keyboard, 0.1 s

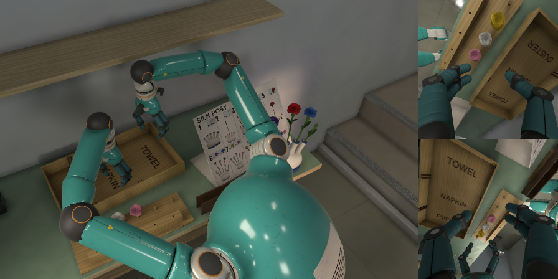R -207 856 928, 0 100 0, 89 0 -46, 60, tips 0 -39 146, 12 38 146, -12 38 146. L -323 936 786, -1 100 1, -89 -1 46, 60, tips 0 39 145, 12 -38 146, -12 -38 146. Base. Camera 1159, -1 70 72, 100 1 0

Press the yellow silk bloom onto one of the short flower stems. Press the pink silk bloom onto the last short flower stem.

R> a7 f20 s16 L> a13 f19 s14
